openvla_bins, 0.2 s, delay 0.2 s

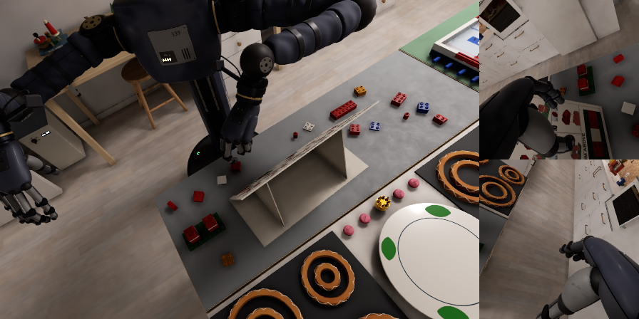R -416 74 598, 17 53 83, 29 78 -56, 96, tips 15 -12 123, 21 106 124, 4 106 125, -13 107 122, -28 104 102. L 0 -31 698, 18 55 82, 57 -74 37, 52, tips 15 -13 124, 24 -80 125, 6 -80 125, -10 -40 66, -21 -39 60. Base. Camera 796, -17 -54 -83

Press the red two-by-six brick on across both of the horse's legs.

128 128 128 128 128 128 255 128 128 128 128 128 128 128 128 128 128 128 128 128 128 128 144 106 143 132 142 151 137 128 128 128 128 128 128 128 128 128 128 128 128 128 128 128 128 128 128
